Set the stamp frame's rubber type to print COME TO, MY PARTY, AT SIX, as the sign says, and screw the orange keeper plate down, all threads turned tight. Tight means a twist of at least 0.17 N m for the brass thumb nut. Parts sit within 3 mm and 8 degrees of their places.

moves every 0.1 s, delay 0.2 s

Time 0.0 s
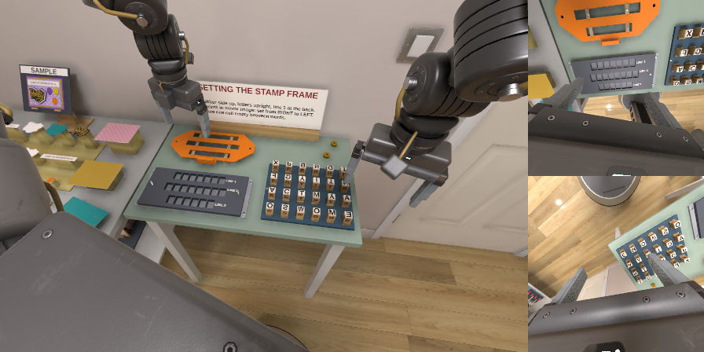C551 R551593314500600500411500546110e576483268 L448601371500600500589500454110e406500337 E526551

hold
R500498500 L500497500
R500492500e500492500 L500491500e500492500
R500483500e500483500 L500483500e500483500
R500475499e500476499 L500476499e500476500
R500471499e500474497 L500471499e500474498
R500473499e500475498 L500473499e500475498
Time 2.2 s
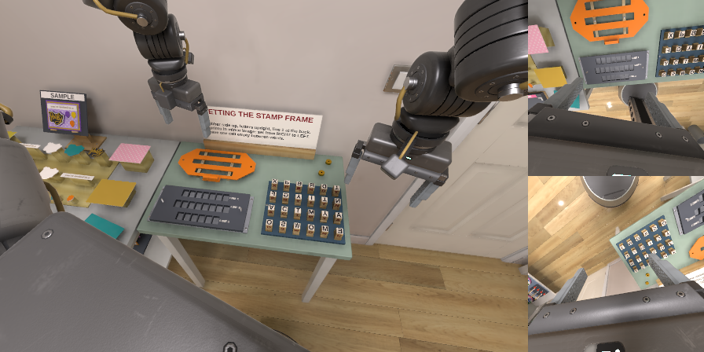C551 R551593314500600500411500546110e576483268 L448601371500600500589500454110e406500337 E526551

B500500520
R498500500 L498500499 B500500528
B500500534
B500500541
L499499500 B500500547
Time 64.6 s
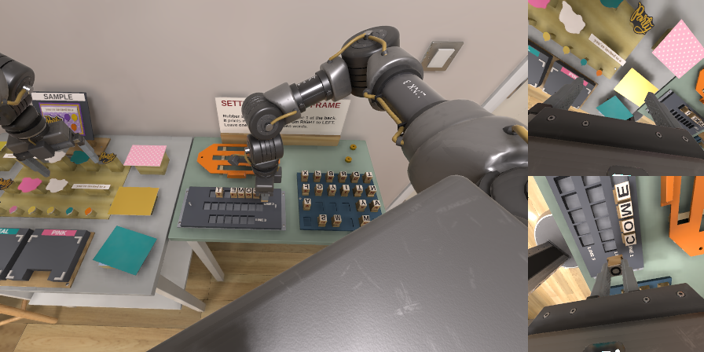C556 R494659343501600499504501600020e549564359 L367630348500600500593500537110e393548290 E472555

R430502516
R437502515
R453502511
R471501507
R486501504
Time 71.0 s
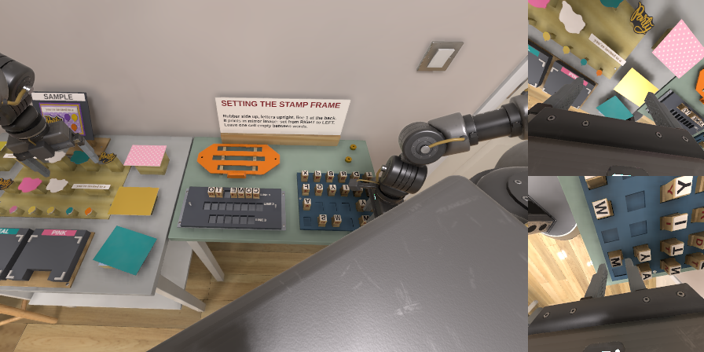C556 R575667325500600500504500600033e623560325 L367630348500600500593500537110e393548291 E472555

R500508500
hold
R500500499
R500500499500500500467
hold
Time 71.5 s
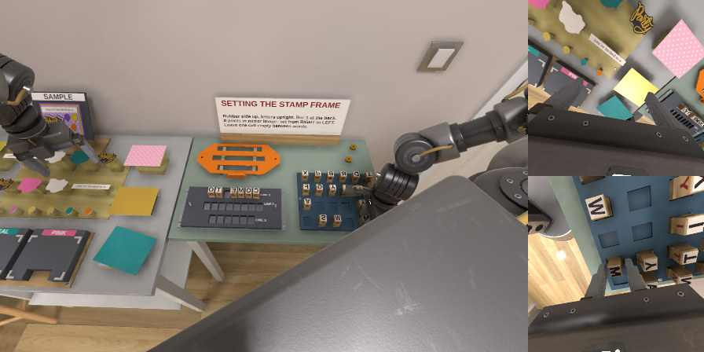C556 R575673325500600500504500600033e622562326 L367630348500600500593500537110e393548290 E472555

hold
hold
hold
hold
R500489500
R498477500
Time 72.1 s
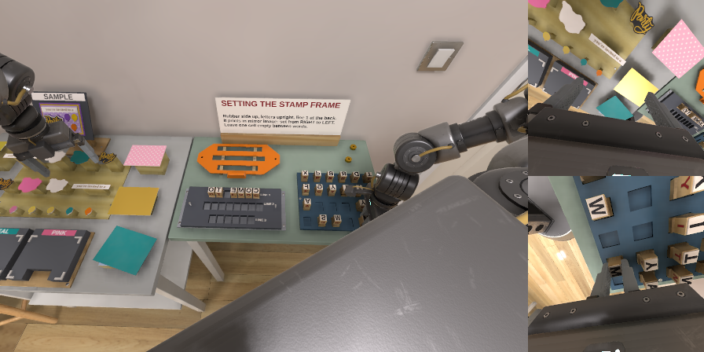C556 R575673325500600500504500600020e622562326 L367630348500600500593500537110e393548290 E472555

R488463502
R475458504
R455470507e464500536
R438490510e438509555
R427502512e421513560
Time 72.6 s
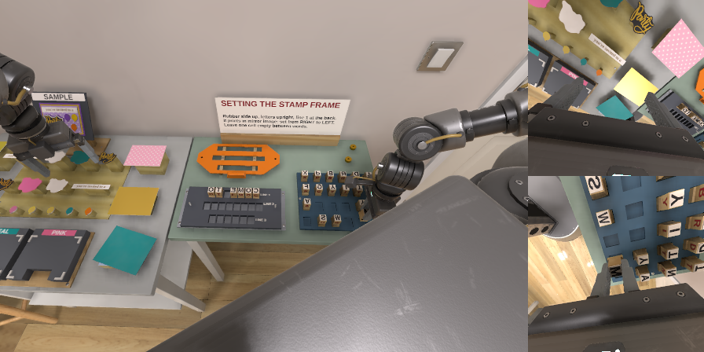C556 R570660326500600500505500600020e622558326 L367629348500600500593500537110e393548291 E472555

R426504512e418512550
R426503511e419508540
R427503511e420507530
R428503510e423506521
R427503511e426506514
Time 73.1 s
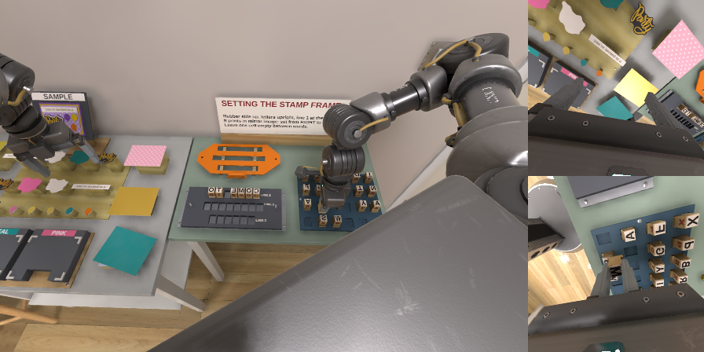C556 R537659331501600499504501600020e588563351 L367630348500600500593500537110e393548290 E472555

R430503511e432503508
R435503510
R452501507
R472500504
R487500502
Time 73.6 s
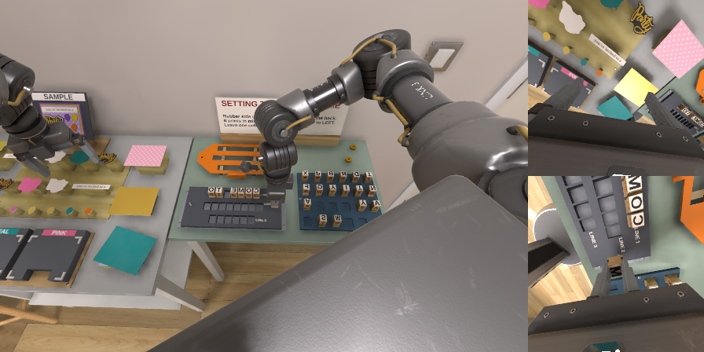C556 R499661338501600499505501600020e548565358 L367630348500600500593500537110e393548290 E472555

R493501501
R497501501
hold
hold
hold
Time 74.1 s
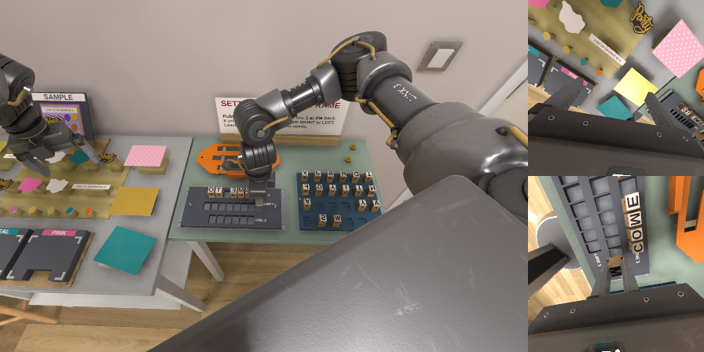C556 R493661339500600500504500600020e544566358 L367630348500600500593500537110e393548290 E472555

hold
hold
hold
R500509500
R500519500
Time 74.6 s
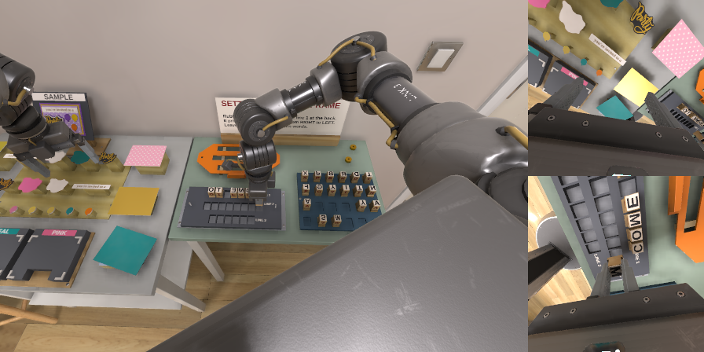C556 R493661339500600500504500600020e544566358 L367630348500600500593500537110e393548290 E472555

R500522500
R500518500
R500513500
R500510499
R499508500
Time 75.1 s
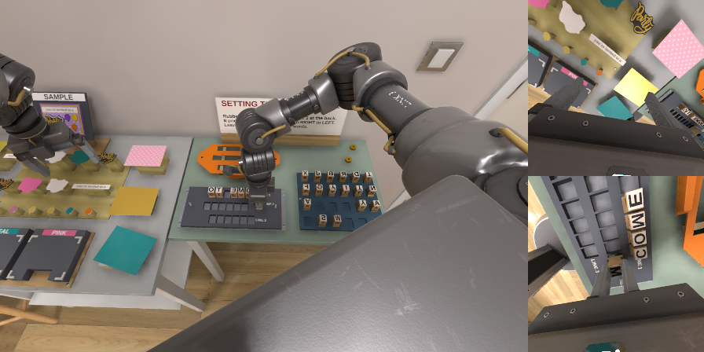C556 R493668339500600500505500600020e543571357 L367630348500600500593500537110e393548290 E472555

R500507500
R500505500
hold
hold
R500500500500500500513
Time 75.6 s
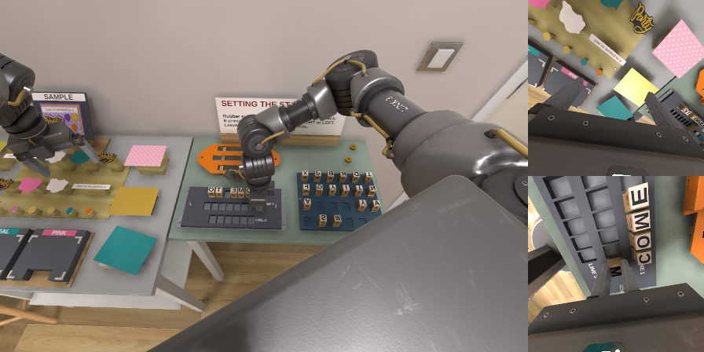C556 R493673339500600500504500600020e543574356 L367630348500600500593500537110e393548290 E472555

hold
hold
hold
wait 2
R500490499
R502480500500502500500
